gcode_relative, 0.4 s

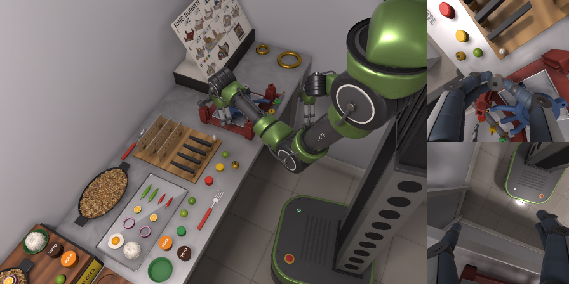R 215 -282 867, 1 0 -100, -35 94 -1, 126, tips 0 -74 145, 12 73 147, -12 73 146. L 505 -79 973, -9 12 -99, 62 -77 -15, 16, tips 0 15 144, 12 -18 146, -12 -19 146. Base. Camera 180 736 2011, 25 -54 -80, -95 -31 -9

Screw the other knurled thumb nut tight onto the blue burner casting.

T1 G91 G1 X0.2 Y-0.9 Z-0.3
T2 G91 G1 X1.8 Y-52.9 Z-16.6 A-0.2 B0.2 C-2.4 S1.4
